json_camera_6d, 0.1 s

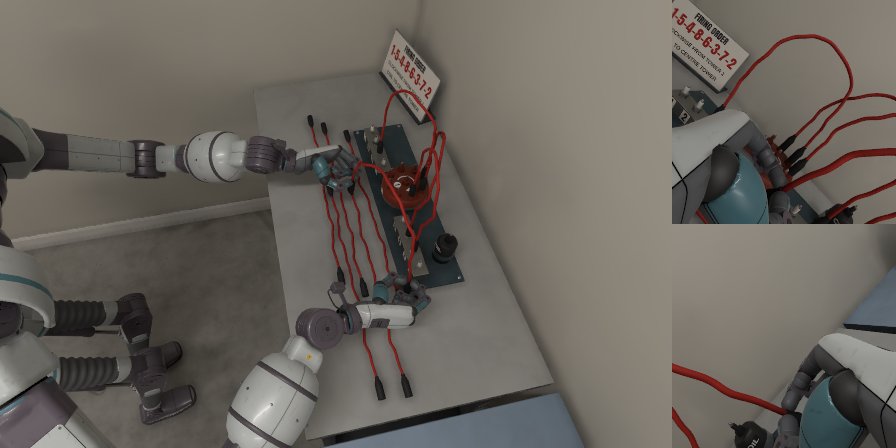R 172 131 969, 47 -54 70, 86 46 -22, 0, tips 23 46 133, 27 71 135, 9 56 78. L 49 -108 1100, 73 68 -4, -61 63 -48, 0, tips 22 -46 133, 27 -70 135, 9 -56 79. Base. Camera 1835, 0 -53 -85
{"right": {"position": [0.172, 0.131, 0.969], "rotation": [0.201, -0.703, -0.682, 0.862, 0.458, -0.218], "gripper": 0.000, "thumb": [0.023, 0.046, 0.133], "index": [0.027, 0.071, 0.135], "middle": [0.009, 0.056, 0.078]}, "left": {"position": [0.049, -0.108, 1.100], "rotation": [0.295, -0.376, -0.879, -0.612, 0.632, -0.475], "gripper": 0.000, "thumb": [0.022, -0.046, 0.133], "index": [0.027, -0.070, 0.135], "middle": [0.009, -0.056, 0.079]}, "base": [0.000, 0.000, 0.000]}

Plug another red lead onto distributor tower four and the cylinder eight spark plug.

{"right": {"position": [0.200, 0.088, 0.998], "rotation": [0.228, -0.629, -0.743, 0.833, 0.521, -0.186], "gripper": 0.000, "thumb": [0.026, 0.060, 0.126], "index": [0.029, 0.057, 0.128], "middle": [0.009, 0.056, 0.078]}, "left": {"position": [0.052, -0.095, 1.092], "rotation": [0.266, -0.469, -0.842, -0.574, 0.625, -0.529], "gripper": 0.000, "thumb": [0.026, -0.059, 0.127], "index": [0.030, -0.057, 0.128], "middle": [0.009, -0.056, 0.079]}, "base": [0.000, 0.000, 0.000]}
